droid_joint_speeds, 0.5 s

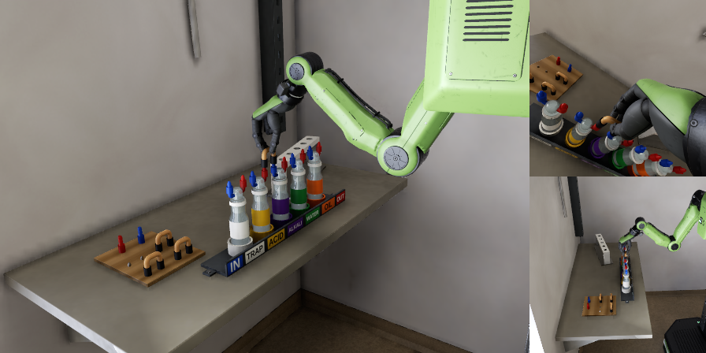R joints 22 3 111 -96 8, 556 -180 1023, -1 3 -100, 99 -13 -1, 7, tips 14 35 124, 23 56 125, 6 56 125, -10 43 55. Torso joints 811. Base. Camera -49 779 1344, 51 -79 -33, -85 -53 -4

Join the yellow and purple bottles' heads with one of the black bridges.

[-0.03, 0.00, -0.04, 0.08, 0.00, 1.00, 0.000, 0.000, 0.000, 0.000, 0.000, 0.000, 0.000, 0.000, 0.000, 0.000, 0.000, 0.000, 0.000, 0.000, 0.000, 0.000]
